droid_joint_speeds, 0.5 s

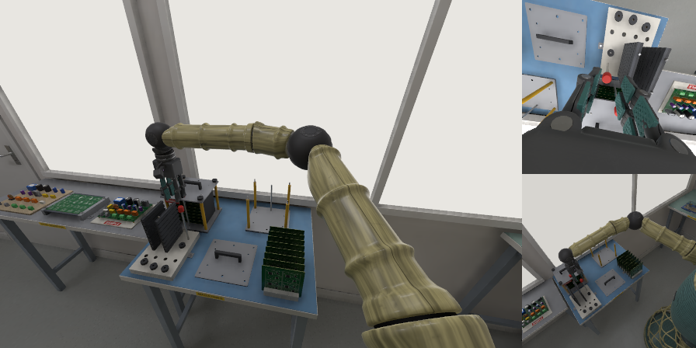R joints 107 10 79 73 109 87 -86, 825 134 1128, -1 0 -100, 54 84 -1, 36. Torso joints 679. Base. Camera 138 -24 1555, 85 -23 -48, -26 -97 0

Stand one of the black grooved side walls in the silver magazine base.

[-0.03, -0.19, 0.01, -0.20, -0.01, 0.02, -0.19, 0.68, 0.000, 0.000, 0.000, 0.000]
